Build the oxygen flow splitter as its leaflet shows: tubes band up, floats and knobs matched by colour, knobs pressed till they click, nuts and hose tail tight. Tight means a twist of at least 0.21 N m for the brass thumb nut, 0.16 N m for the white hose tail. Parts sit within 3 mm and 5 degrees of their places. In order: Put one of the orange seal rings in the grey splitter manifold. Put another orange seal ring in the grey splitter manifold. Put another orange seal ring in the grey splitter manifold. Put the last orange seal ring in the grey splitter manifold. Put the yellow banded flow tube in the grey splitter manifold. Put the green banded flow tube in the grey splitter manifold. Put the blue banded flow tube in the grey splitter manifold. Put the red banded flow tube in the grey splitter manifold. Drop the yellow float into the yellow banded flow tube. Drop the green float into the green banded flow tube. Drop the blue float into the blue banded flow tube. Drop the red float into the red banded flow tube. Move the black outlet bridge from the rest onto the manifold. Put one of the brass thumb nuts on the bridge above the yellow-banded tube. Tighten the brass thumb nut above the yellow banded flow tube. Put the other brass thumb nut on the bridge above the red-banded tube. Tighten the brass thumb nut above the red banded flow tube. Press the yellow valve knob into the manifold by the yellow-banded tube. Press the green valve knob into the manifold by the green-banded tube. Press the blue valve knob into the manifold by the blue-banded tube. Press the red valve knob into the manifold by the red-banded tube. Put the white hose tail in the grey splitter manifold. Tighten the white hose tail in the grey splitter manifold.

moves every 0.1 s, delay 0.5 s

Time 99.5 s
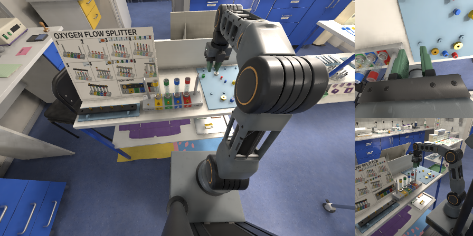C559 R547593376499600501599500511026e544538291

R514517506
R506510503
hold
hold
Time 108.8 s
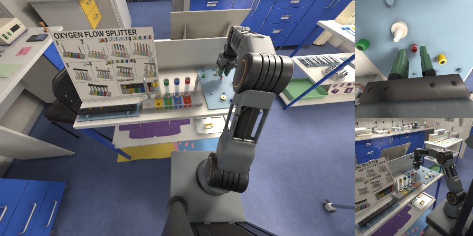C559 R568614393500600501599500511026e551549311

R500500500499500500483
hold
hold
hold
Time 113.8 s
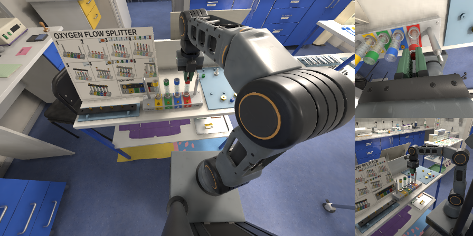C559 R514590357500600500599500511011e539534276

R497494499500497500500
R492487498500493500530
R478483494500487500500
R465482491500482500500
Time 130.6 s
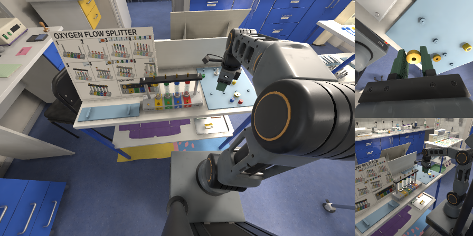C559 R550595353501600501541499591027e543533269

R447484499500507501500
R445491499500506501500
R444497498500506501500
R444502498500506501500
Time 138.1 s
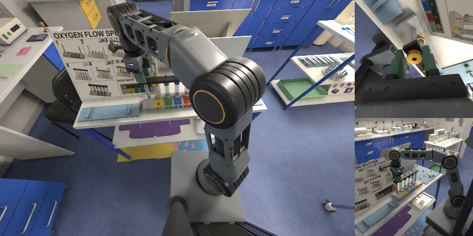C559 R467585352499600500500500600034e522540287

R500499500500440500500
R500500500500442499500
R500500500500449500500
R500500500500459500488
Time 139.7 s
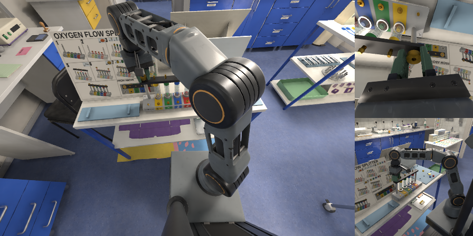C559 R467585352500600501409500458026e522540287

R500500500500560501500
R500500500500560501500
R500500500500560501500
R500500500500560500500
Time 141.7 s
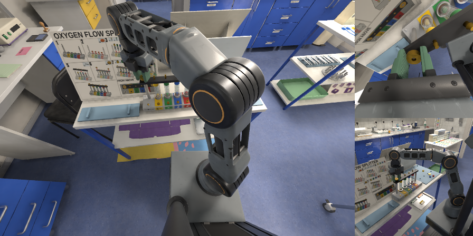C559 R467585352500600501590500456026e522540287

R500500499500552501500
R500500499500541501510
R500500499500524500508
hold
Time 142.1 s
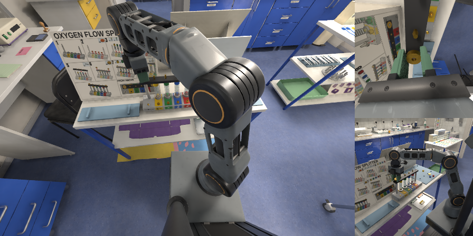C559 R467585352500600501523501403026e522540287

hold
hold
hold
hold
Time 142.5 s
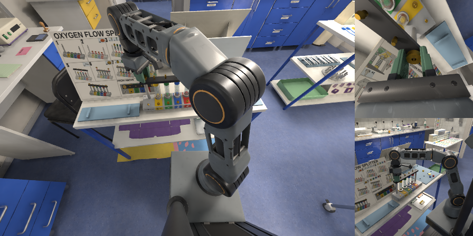C559 R467585352500600501447500415026e522539287

hold
R500500501500489500500
R500500501500476500500
R500500500500460500500
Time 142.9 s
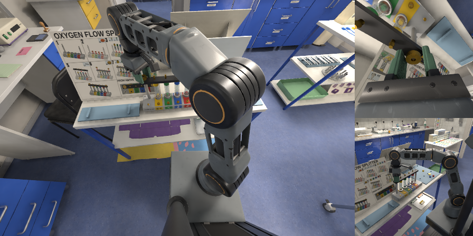C559 R467585351500600501444501417034e523539287

R500500500500448500500
R500500500500441500500
R500500500500440500500
R500500500500440500500
R500499500500440499500
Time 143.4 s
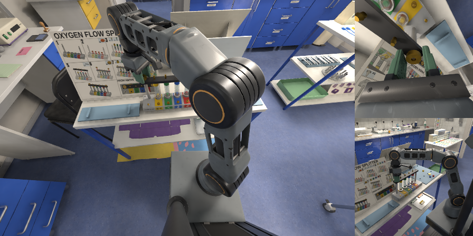C559 R467585352500600501465501406034e522539287

R500500500500440499500
R500500500500440500500
R501500500500440500500
R501500500500440500500
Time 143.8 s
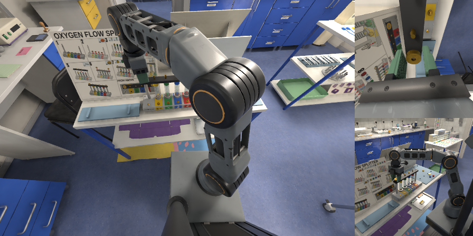C559 R467585352499600501538501407034e522539287

R500500500500440500500
R500500500500440500500
R500500500500440500500
R500500500501440500500
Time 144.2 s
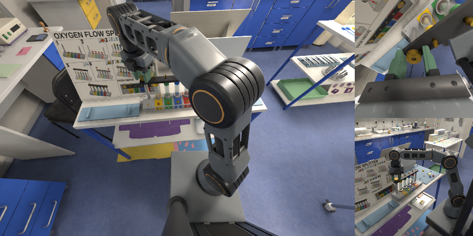C559 R467585352500600500595500470034e522540287

R500500500501440499500
R500499500500440499500
R500500500500440499500
R500500500500440500500
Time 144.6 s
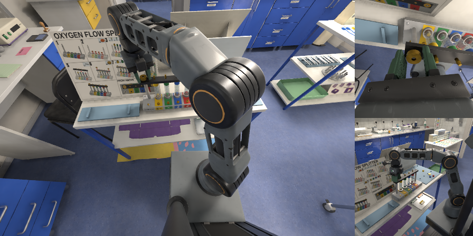C559 R467585352500600500584500555034e522539287

R500500500500440500500
R500500500500440500500
R500500500500440500500
R500500500500440500500
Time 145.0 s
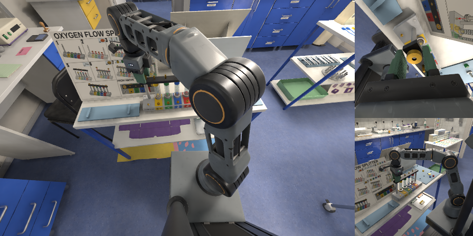C559 R467585352500600500501500600034e522540287

R500500500500440500500
R500500500501441500500
R500500500501449500500
R500500500500459500488
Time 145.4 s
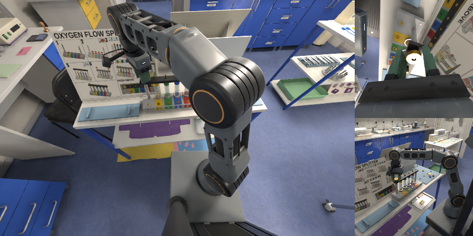C559 R467585352500600500431500572034e522540287

R500500500500476500500
hold
R501499500500499500500
hold
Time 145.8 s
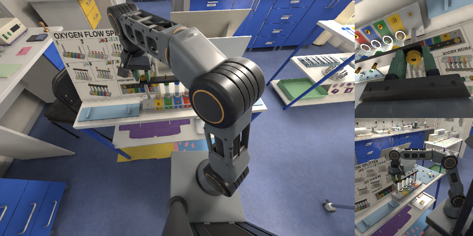C559 R467585352500600501400500493034e522539287

hold
R500500500500502500493
R500500500500511500500
R500500500500523500500
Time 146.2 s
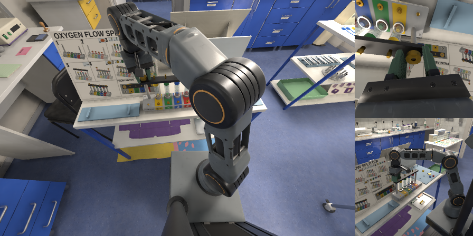C559 R467585352499600501410500456034e522539287

R500500500500539500500
R500500500500552500500
R500500500500559500500
R500500500500560500500
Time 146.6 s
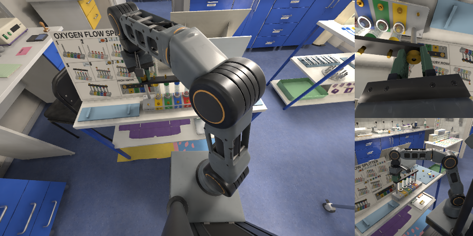C559 R467585352499600501409500458026e523539287

R500500500500560501500
R500500500500560501500
R500500500500560501500
R501500500500560501500
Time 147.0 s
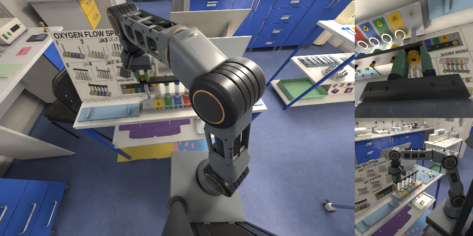C559 R467585352500600501400500508026e522539287

R501500500500560501500
R501500500500560500500
R501500499500560500500
R501500499500561501500
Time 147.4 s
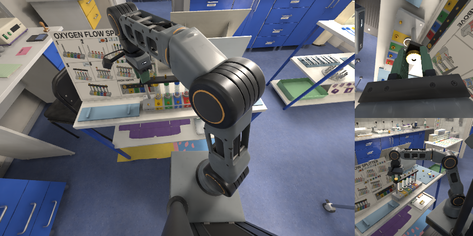C559 R467585352500600501452499588026e522540287

R501500499500561501500
R501500499499560500500
R500500499499560500500
R500500499499560501500
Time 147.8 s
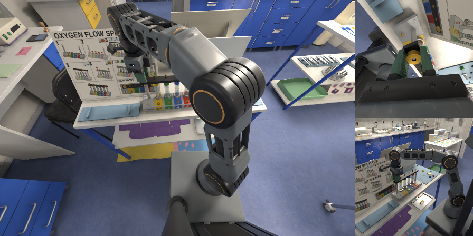C559 R467585352500600501537499593026e522540287

R500500499500560501500
R500500499500560501500
R500500499500560501500
R500500499500560501500
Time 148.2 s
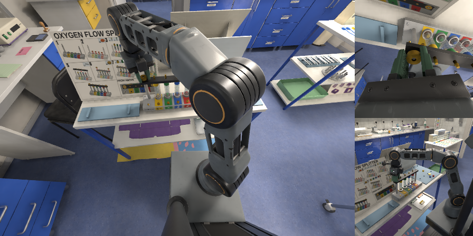C559 R467585352500600501595500531026e522540287

R500500499500560501500
R500500499500560501500
R500500499500560501500
R500500499500558501500
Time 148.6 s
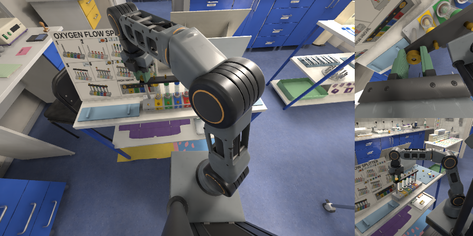C559 R467585352500600501584500446026e522540287

R500500499500551501500
R500500500500541500510
R500500500500524500508
R500500500500509500500
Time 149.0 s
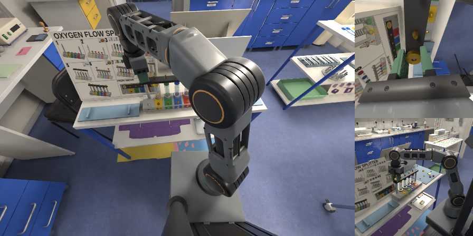C559 R467585352500600501512501401026e522540287

hold
hold
hold
hold
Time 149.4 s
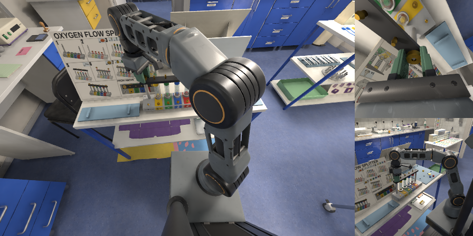C559 R467586352500600501451500413026e522540287

hold
R500499500500489500500
R500499500500476500500
R500500500500460500500
R500500500500448500500
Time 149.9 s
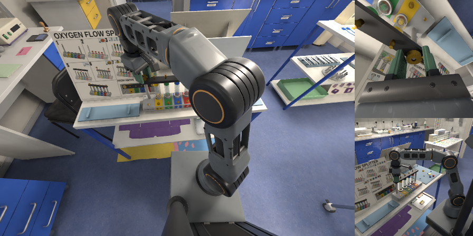C559 R467586352500600501444500417034e522540287

R500500500500441500500
R500500500500440500500
R500500500500440500500
R500500500500440500500
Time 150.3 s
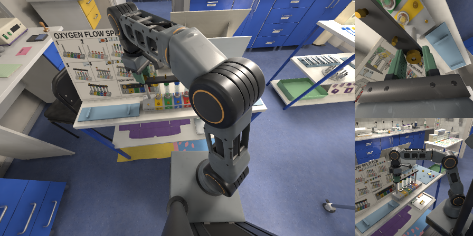C559 R467585352500600501465501406034e522540287

R500500500500440500500
R500500500500440499500
R500500500500440499500
R500500500500440500500
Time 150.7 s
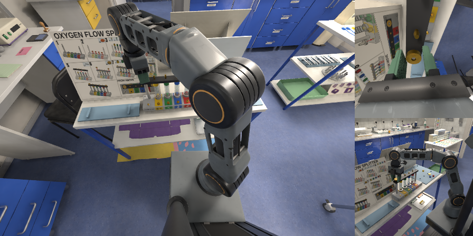C559 R467585352500600501548501412034e522540287

R501500500500440500500
R501500500500440500500
R500500500500440500500
R500500500500440500500
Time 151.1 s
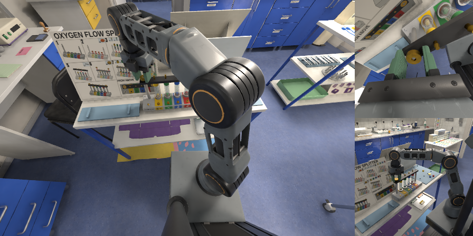C559 R467585352500600500600500492034e522540287

R500500500501440500500
R500499500501440500500
R500499500500440499500
R500500500500440499500
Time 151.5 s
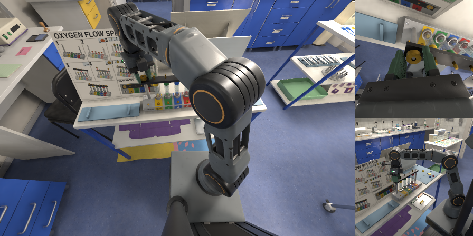C559 R467585352500600500570500571034e522540287

R500501500500440500500
R500500500500440500500
R500500500500440500500
R500500500500440500500
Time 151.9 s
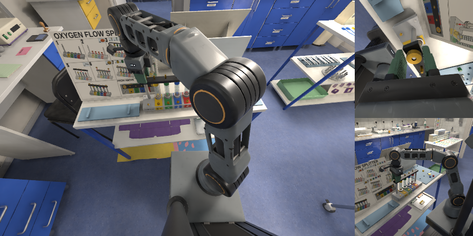C559 R467585352500600501490499599034e522539287

R500500500501440500500
R500499500501441500500
R500499499500448500500
R500500500500459500488
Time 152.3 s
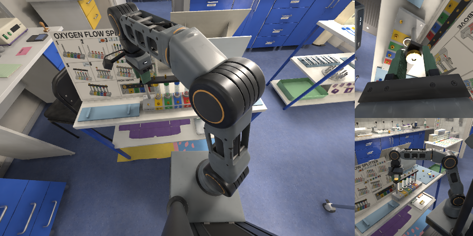C559 R467585352500600500423499564034e522540287

R500500500500477500500
R501500500500492500500
hold
hold
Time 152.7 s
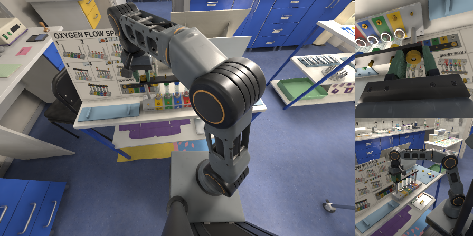C559 R467585351499600501403500475034e523539287

R500500500500500500493
R500500500500502500500
R500500500500511500500
R500500500500523500500
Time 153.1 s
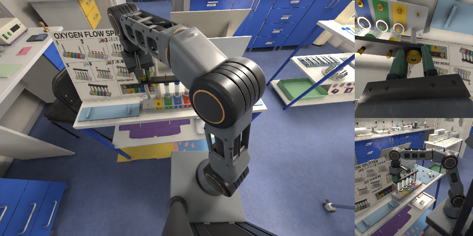C559 R467585352499600500410500456027e523539287

R500500500500539500500
R500500500500552500500
R500500500500559500500
R500500500500560500500
R500500500500560500500
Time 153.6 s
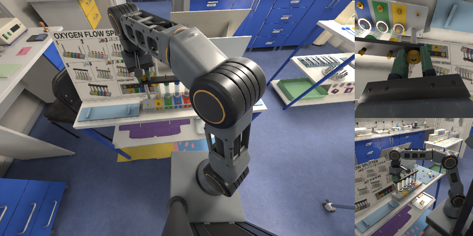C559 R467585352499600501406500466026e523539287

R501500500500560501500
R501500500500560501500
R501500500500560501500
R501500500500560500500
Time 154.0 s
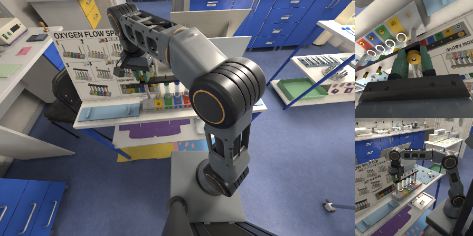C559 R467585352500600501408499540026e522539287

R501500500500560500500
R501500499500560500500
R501500499500560501500
R501500499500560501500
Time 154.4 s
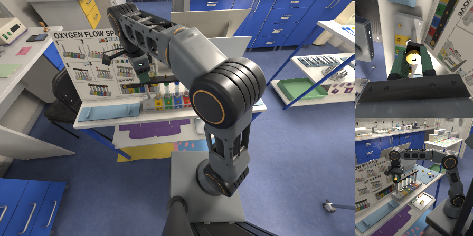C559 R467585352500600501462499592026e523539287

R501500499499560501500
R501500499499560500500
R501500499499560501500
R500500499499561501500
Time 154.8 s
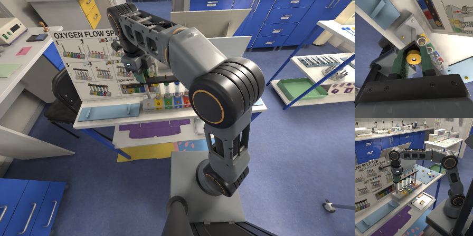C559 R467585352500600501556499583026e522539287

R500500499499561501500
R500500499500560501500
R500500499500560500500
R500500499500560501500
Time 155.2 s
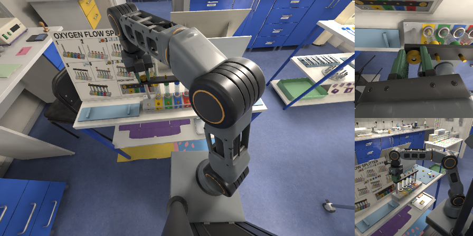C559 R467586352500600501598500520026e522540287

R500500499500560501500
R500500499500560501500
R500500499500558500500
R499500499500551500500
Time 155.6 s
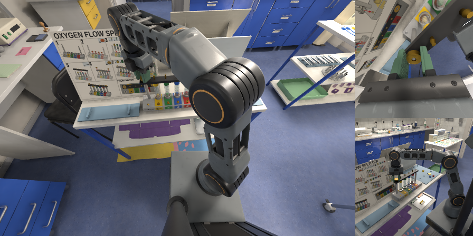C559 R467586352500600501578500437026e522540287

R499500500500541500510
R500500500500524501508
R500500500500509501500
hold
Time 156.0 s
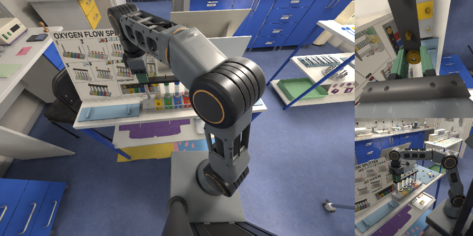C559 R467586352500600501490501400026e522539287

hold
hold
hold
hold
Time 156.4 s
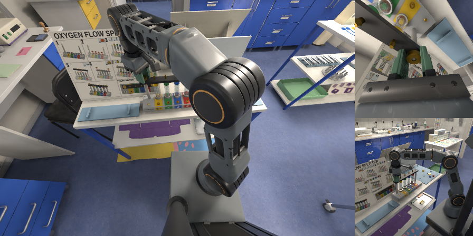C559 R467586352500600501445500416026e523539287

R500500500500489499500
R500500500500476499500
R500500500500460500500
R500500500500447500500
R500500500500441500500
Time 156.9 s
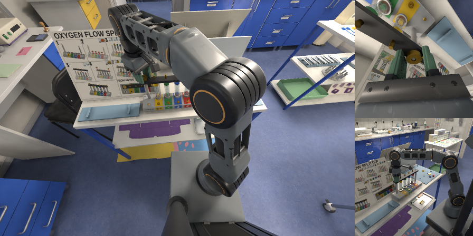C559 R467586352499600501444500417034e523539287

R500500500500440500500
R500499500500440500500
R500499500500440500500
R500500500500440499500
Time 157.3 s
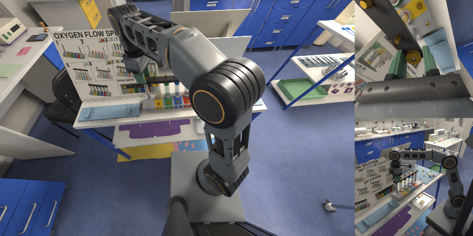C559 R467586352500600501484501401034e522539287

R500500500501440499500
R500500500500440500500
R500500500500440500500
R500500500500440500500
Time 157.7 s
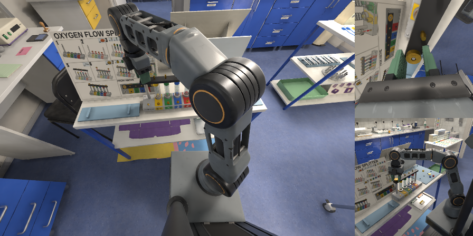C559 R467586352500600500566501425034e522539287

R500500500500440500500
R501500500500440499500
R500500500500440499500
R500500500500440500500
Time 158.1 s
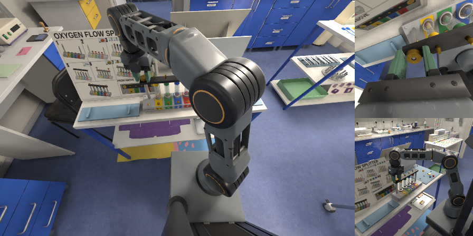C559 R467586352500600501600500503034e522539287

R500500500500440500500
R500500500500440500500
R500500500500440500500
R500500500500440500500
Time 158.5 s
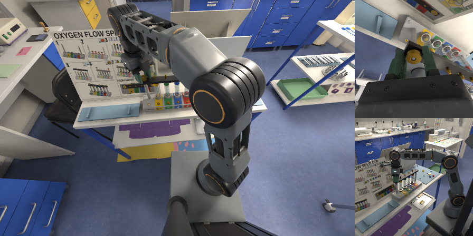C559 R467586352500600501562500579034e522539287

R500500500501440500500
R500500500501440500500
R501500500500440500500
R500500500500440499500
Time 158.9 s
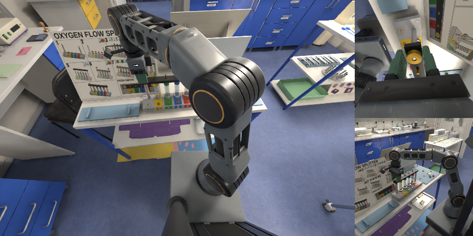C559 R467586352500600500479500598034e522540287

R500500500500442500500
R500500500500449500500
R501499500500459500466
R500499500501476500500
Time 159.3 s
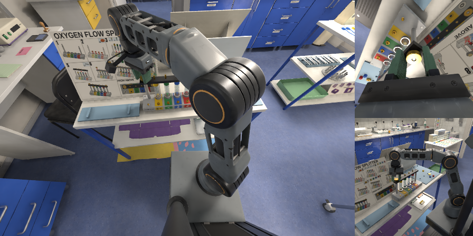C559 R467586352499600500407499536034e523539287

R500500500500491500500
hold
hold
hold
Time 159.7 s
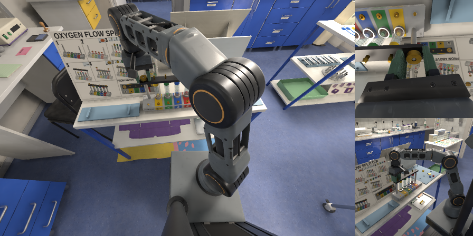C559 R467586352500600500407500463034e522540287

R500500500500502500500
R500500500500511500500
R500500500500523500500
R500500500500539500500
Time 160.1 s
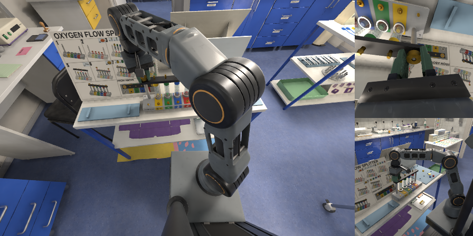C559 R467586352500600500410500456026e522540287

R500500500500552500500
R500500500500558500500
R500500500500559500500
R500500500500560500500
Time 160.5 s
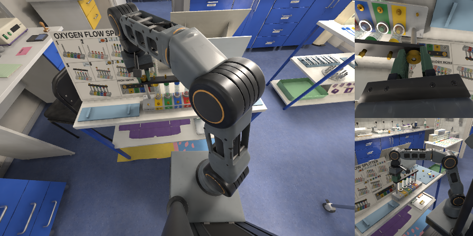C559 R467586352500600500404500471026e522540287

R500500500500560501500
R501500500500560501500
R501500500500559500500
R501500500500559500500
